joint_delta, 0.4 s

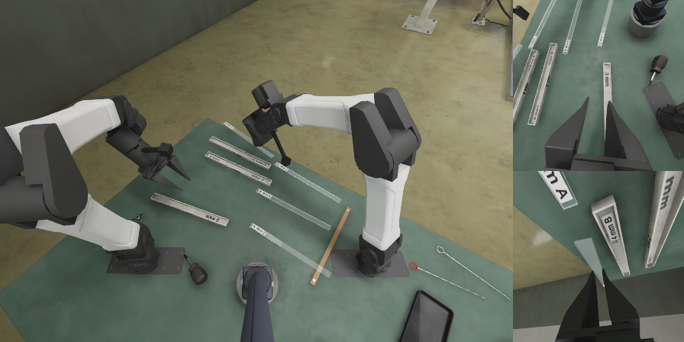R joints 37 25 95 22 84 -8, 442 4 851, 42 45 -79, -74 68 0, 14. L joints -7 -6 122 80 58 46, 229 202 929, -17 -55 -82, -86 49 -15, 32. Camera -88 1 1435, 58 1 -82, 1 -100 0

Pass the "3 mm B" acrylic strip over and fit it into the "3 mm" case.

R573427547528481476490 L516532472483493574500
